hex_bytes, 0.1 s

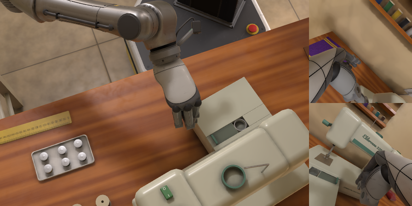R 65 1000 335, 14 90 -41, 30 -44 -85, 0, tips 22 48 87, 19 52 134, 6 47 80, -10 43 72. L 413 832 364, -63 43 -64, -77 -41 48, 104, tips 9 10 133, 25 -112 135, 6 -113 135, -11 -113 131. Camera 1139, -1 93 35, 100 1 0

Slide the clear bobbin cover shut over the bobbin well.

81080D838800800800FF7800800800800800800800800800800800800800800800800800800000800800800800800800800800800800800800
